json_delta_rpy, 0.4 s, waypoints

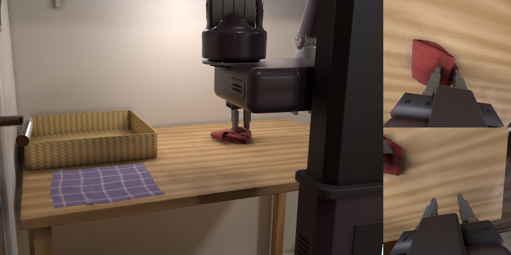R 437 -194 126, 0 0 -100, 0 -100 0, 50. L 584 -39 49, 13 -7 -99, 8 -99 8, 33. Base. Camera -761 492 379, 94 -25 -23, -25 -97 1

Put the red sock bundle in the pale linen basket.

{"right": {"position": {"x": 0.1, "y": -0.2, "z": -0.2}}, "left": {"position": {"x": 0.0, "y": 6.4, "z": 27.7}, "rotation": {"roll": 0.0, "pitch": 0.0, "yaw": -0.5}, "grip": 0.44}}
